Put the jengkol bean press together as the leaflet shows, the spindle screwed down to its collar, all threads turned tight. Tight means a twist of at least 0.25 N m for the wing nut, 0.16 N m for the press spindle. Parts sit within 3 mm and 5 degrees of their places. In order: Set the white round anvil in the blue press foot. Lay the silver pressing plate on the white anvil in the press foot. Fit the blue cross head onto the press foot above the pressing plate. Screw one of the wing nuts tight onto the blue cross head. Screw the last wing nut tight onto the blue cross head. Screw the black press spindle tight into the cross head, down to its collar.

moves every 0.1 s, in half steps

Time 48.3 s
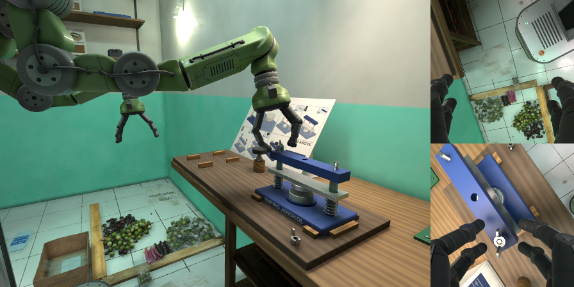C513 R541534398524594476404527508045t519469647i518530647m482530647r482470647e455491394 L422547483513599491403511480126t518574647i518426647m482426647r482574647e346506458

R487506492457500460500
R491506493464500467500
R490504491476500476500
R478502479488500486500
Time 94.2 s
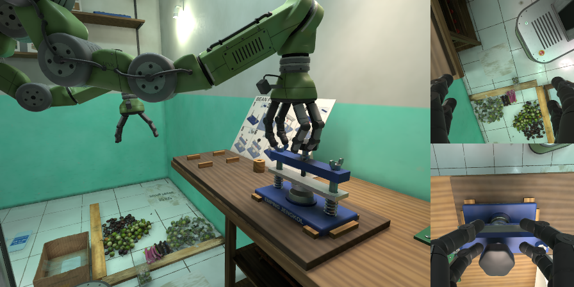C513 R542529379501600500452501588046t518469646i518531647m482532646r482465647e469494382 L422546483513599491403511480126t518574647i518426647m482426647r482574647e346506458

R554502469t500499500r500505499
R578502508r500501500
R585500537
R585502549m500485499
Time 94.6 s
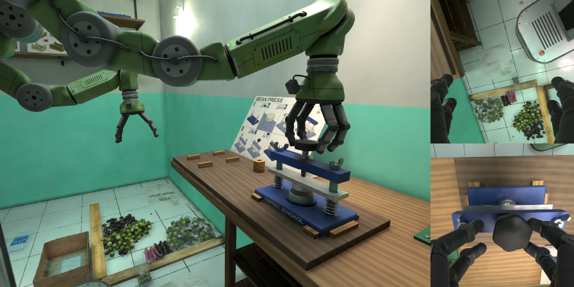C513 R558529382499600501452499588059t518468646i518543647m482535647r482469646e482486382 L422547483513599491403511480126t518574647i518426647m482426647r482574647e346506458

R553498552r500499500
R494498552i500487499m500498500
R442498530i500495499
R418496491i500499500
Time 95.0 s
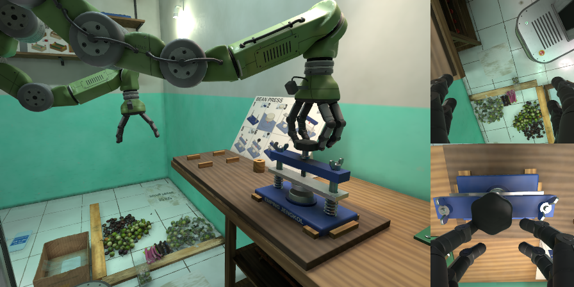C513 R556530388501600499452501588057t517458647i518531646m482531646r482468646e483486387 L423547483513599491403511480126t518574647i518426647m482426647r482574647e346506458

R407498462
R405498455t501513499m500501500
R439500451t500508499r500509499
R500500449t500502500r500513499
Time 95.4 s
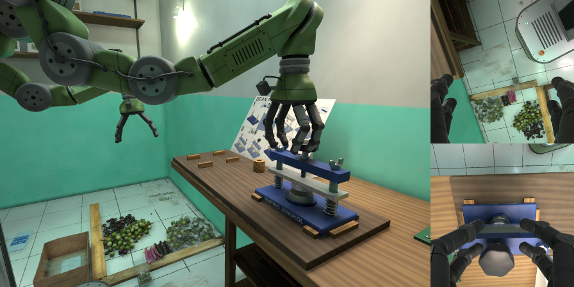C513 R542529378501600500452500588046t518470646i518532647m482532646r482466647e469495382 L422546483513599491403511480126t518574647i518426647m482426647r482574647e346506458

R554500469t500499500r500505500
R579502510r500501500
R585502537
R585502547m500486499
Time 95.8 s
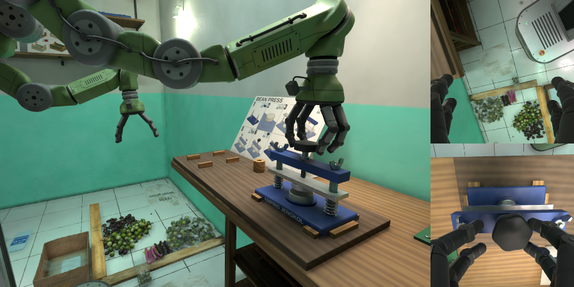C513 R558530382499600501452499588059t518468646i518544647m482535647r482469647e482488382 L422547483513599491403511480126t518574647i518426647m482426647r482574647e346506458

R553498550i500490499
R494498552i500487499m500498500
R451498524i500495499
R437496474i500499500
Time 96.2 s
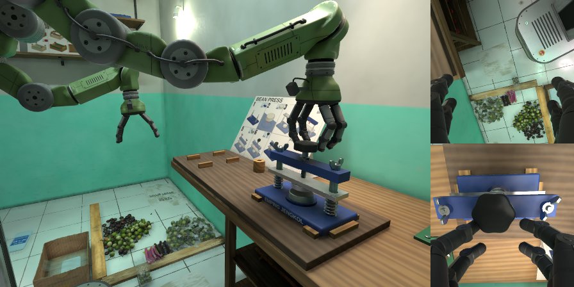C513 R557530388500600500452501588053t518462647i518531646m482531646r482468647e483487386 L423547483513599491403511480126t518574647i518426647m482426647r482574647e346506458

R448496452
R471496472t501507499
Rt500502500
hold
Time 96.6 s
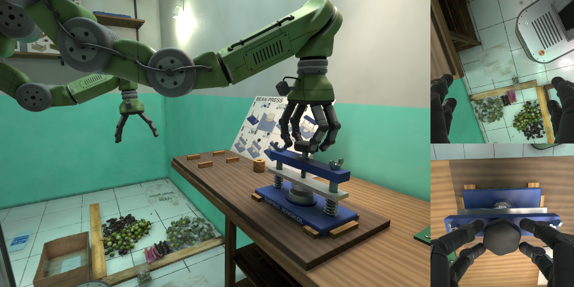C513 R552530382501600500452500588047t519469646i518531646m482531646r482468647e479492383 L422546483513599491403511480126t518574647i518426647m482426647r482574647e346506458

hold
hold
hold
R493496497
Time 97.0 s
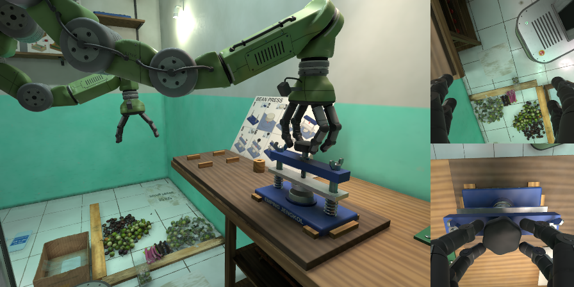C513 R552530383500600500452500588047t518468647i518531646m482531646r482468647e479491383 L422547483513599491403511480126t518574647i518426647m482426647r482574647e346506458

R493496497
hold
hold
hold
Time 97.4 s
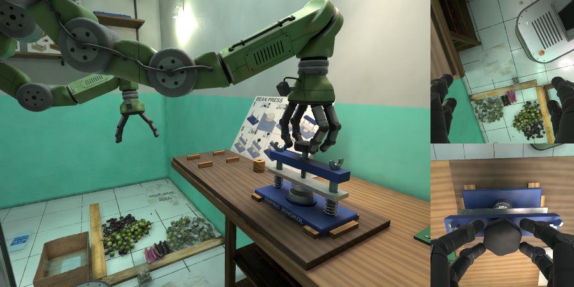C513 R552530382500600500452500588047t518468647i518531646m482531646r482468647e479492383 L422547483513599491403511480126t518574647i518426647m482426647r482574647e346506458

R520498533
R532498558
R493498530
R441500485t500509499
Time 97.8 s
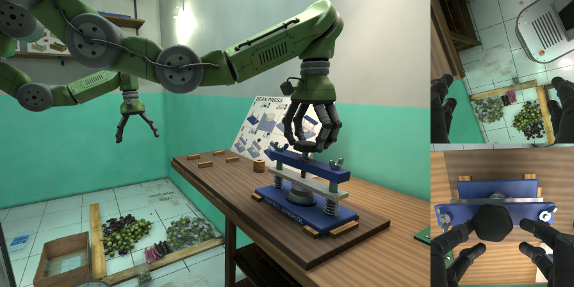C513 R554530387500600499452501588058t518458647i518531646m482531646r482468647e481489386 L423547483513599491403511480126t518574647i518426647m482426647r482574647e346506458

R410500460t500513499
R415498451t500513498i500501500
R465500447t500504499r500512499
R525500453t500499500r500511499
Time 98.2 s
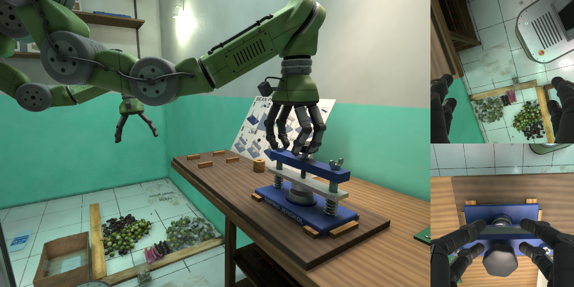C513 R543530377501600500452500588045t518471646i518532646m482531646r482467647e470496381 L421546483513599491403511480126t518574647i518426647m482426647r482574647e346506458

R567502489t500497501r500503500
R583504527
R588502544m500488499r500499500
R572500545m500486499r500499500
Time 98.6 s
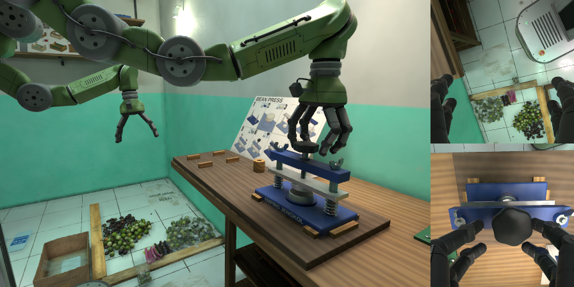C513 R560531383499600500452499588059t518468647i518543647m482534646r482469647e484486383 L422547483513599491403511480126t518574647i518426647m482426647r482574647e346506458

R511496520i500486499m500495500
R442498493i500487499m500499500
R426498484
R458494489m500502500
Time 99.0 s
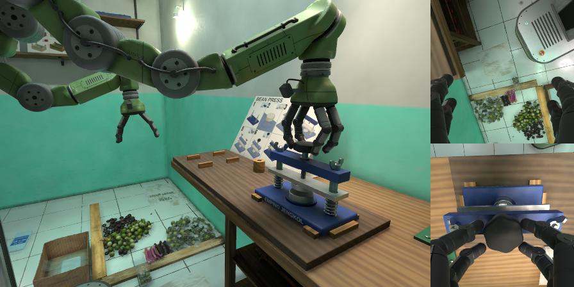C513 R553531382501600500453500588046t518468647i518530646m482531646r482468646e480492383 L422547483513599491403511480126t518574647i518426647m482426647r482574647e346506458

R485496496
Ri500501500
Rt500501500i500500501m500499500
R498498502500512500500t500505500i500496501m500495500r500505500
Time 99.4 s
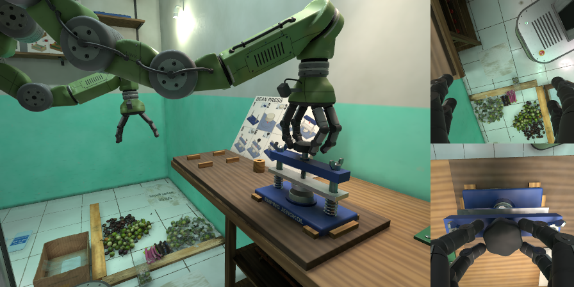C513 R553531382500600500453500588044t518469647i518529647m482532646r482468646e479492383 L423547483513599491403511480126t518574647i518426647m482426647r482574647e346506458

R494496499500530500500
R491494497500540500500t500505500i500499500m500495500
R491496497500544500500t500505500m500495500r500505500
R496496499500534500500t500502499i500495498m500497499r500503499
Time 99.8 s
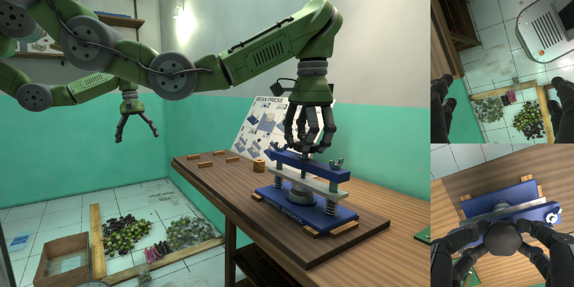C513 R552530382500600500477500597036t518475647i518527647m482529647r482473647e479493383 L422547483513599491403511480126t518574647i518426647m482426647r482574647e346506458

Rt500507498i500485496m500487497r500512497
R496498501500514500500t500512496i500478493m500479494r500520494
R494498499500530498500t500509497i500485496m500485496r500514496
R496498499500542498500t500510497i500485495m500484495r500516495
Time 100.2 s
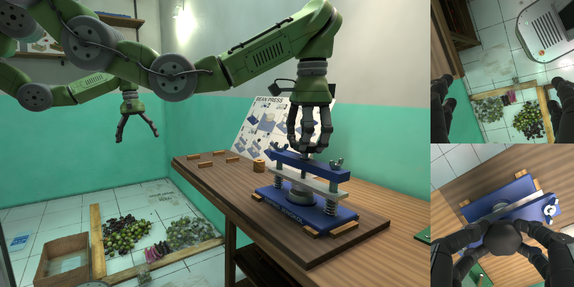C513 R552531382501600500498500600029t518477646i518523646m482526646r482474646e479494383 L422547483513599491403511480126t518574647i518426647m482426647r482574647e346506458

R496498499500546500500i500484495m500483495r500517495
R496498499500546500500t500510497m500482495
R498498498500546500500t500509497
R497498496500536500500t500507497i500488496m500483495r500516495
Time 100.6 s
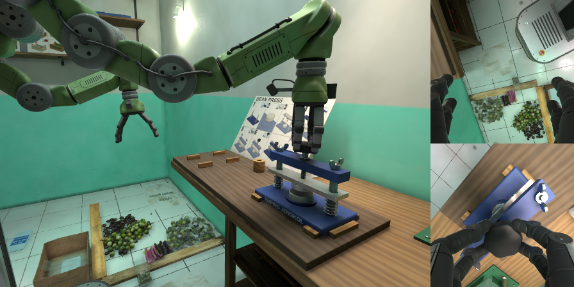C513 R551531383500600500529500596024t519480645i518520646m482528647r482474646e479494383 L422547483513599491403511480126t518574647i518426647m482426647r482574647e346506458

R499498496t500505498i500491497m500484495r500515496
Rt500502500i500493498m500485496r500514496
Rt500501500i500494498r500513496
Rm500486497r500513497
Rt500501500i500497499m500493499r500506499
Rt500500499i500501500m500500501r500501500
R501500496t500499500m500501500r500499500
Rt500498500i500502500m500501500r500499500
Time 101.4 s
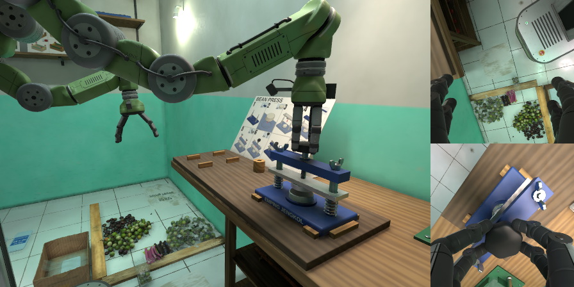C513 R551531382500600500533500594025t519480645i518521646m482531647r482472647e479495383 L422547483513599491403511480126t518574647i518426647m482426647r482574647e346506458

Rt500497500i500502500m500502499r500498500
Rt500496500i500503500m500503500r500497500
R501498496t500487501i500513500m500509499r500491500
R500494498t500479501i500520500m500513500r500486500
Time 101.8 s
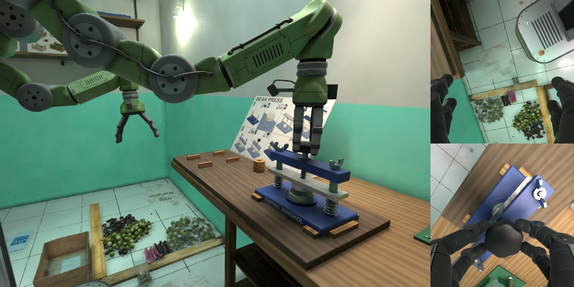C513 R552531382500600500534500594036t519475645i518527646m482534647r482469647e479494383 L422547483513599491403511480126t518574647i518426647m482426647r482574647e346506458

R496484499i500524499m500512500r500487500
R494470501t500490501i500513500m500506500r500493500
R488456502498500490500i500503500m500501500
R478440502496500474500m500499500
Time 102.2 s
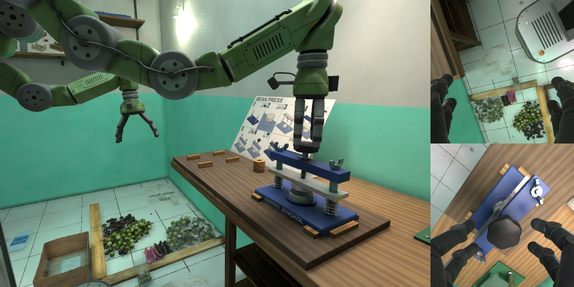C513 R552527382501600500534500594073t519457646i518546646m482544647r482457647e478493383 L422547483513599491403511480126t518574647i518426647m482426647r482574647e346506458

R466440502492500461500
R460448502490500451500
R458460503490500449500
R462468500490500451500i500499500
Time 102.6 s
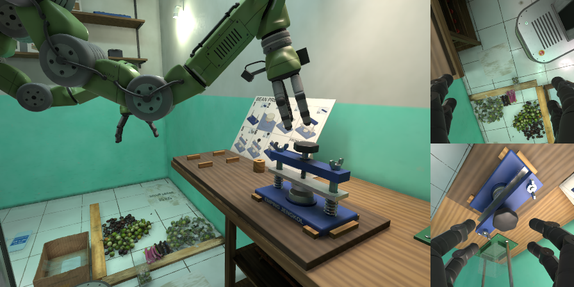C513 R545514382536593493533494594071t519457647i518544646m482544647r482457647e464506385 L422547483513599491403511480126t518574647i518426647m482426647r482574647e346506458

R470476501492500461500
R480482501496500474500
R488490500498500486500
hold
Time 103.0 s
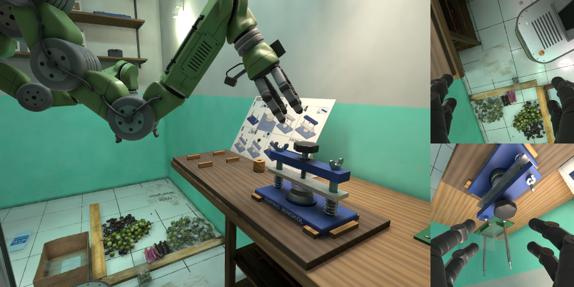C513 R541510382556583489531491595070t519457647i518543646m482544647r482457647e454515386 L422547483513599491403511480126t518574647i518426647m482426647r482574647e346506458

hold
hold
hold
hold
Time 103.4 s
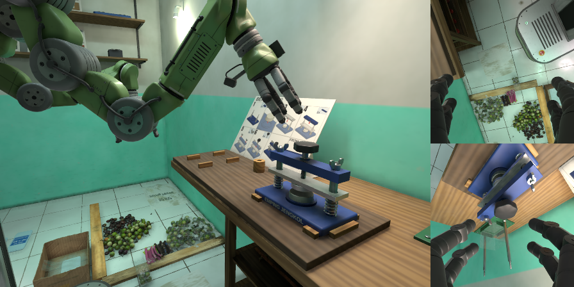C513 R541510382556582489531491595070t519457647i518543646m482544647r482457647e454515386 L422547483513599491403511480126t518574647i518426647m482426647r482574647e346506458

hold
hold
hold
hold
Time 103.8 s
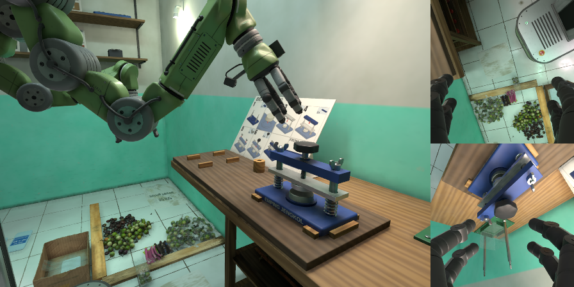C513 R541510382556582489531491595070t519457647i518543646m482544647r482457647e454515386 L422547483513599491403511480126t518574647i518426647m482426647r482574647e346506458

hold
hold
hold
hold
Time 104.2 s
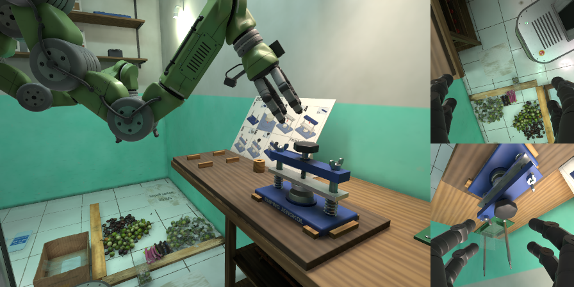C513 R541510382556582489531491595070t519457647i518543646m482544647r482457647e454515386 L422547483513599491403511480126t518574647i518426647m482426647r482574647e346506458

done
